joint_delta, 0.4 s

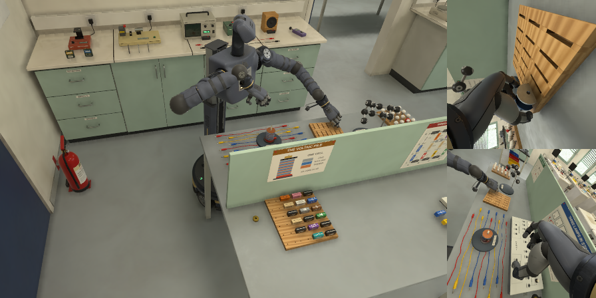R joints 133 76 -93 132 -67 76 -150, 359 -210 349, -6 9 -99, 84 54 0, 40, tips 15 9 116, 15 85 117, 7 43 74, -10 40 66, -22 39 60. L joints 39 57 -51 102 23 -47 -5, 623 350 40, 47 51 -72, -74 67 0, 37, tips 15 -11 124, 15 -82 126, 6 -44 74, -10 -40 66, -21 -39 59. Torso joints 712. Base. Camera 1008 -1283 1238, -45 56 -70, 76 65 3

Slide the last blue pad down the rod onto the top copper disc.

R500500500500500500500501t500500500i500501501m500500500r500500500l500500500 L496497500496494505502489t500493500i500509500m500500500r500500499l501500500 B500500500
